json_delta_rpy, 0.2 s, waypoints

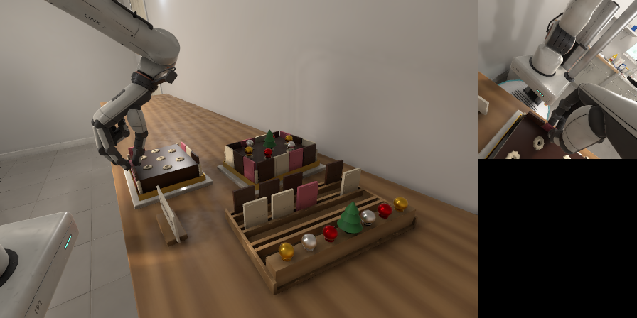R 336 219 886, -1 0 -100, -98 -21 1, 3, tips 21 53 176, 34 77 178, 9 77 178, -15 61 79, -31 59 72. Camera 438 -406 1121, 27 87 -41, 94 -33 -6

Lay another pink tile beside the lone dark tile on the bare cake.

{"arm": {"position": {"x": 0.1, "y": -0.1, "z": -1.6}, "grip": 0.08, "thumb": {"thumb_x": -0.1, "thumb_y": -5.0, "thumb_z": 0.0}, "index": {"index_x": 0.0, "index_y": 6.0, "index_z": -0.1}, "middle": {"middle_x": 0.0, "middle_y": 6.3, "middle_z": 0.0}, "ring": {"ring_x": -0.2, "ring_y": -0.2, "ring_z": 0.8}, "little": {"little_x": 0.9, "little_y": -0.5, "little_z": 0.7}}}
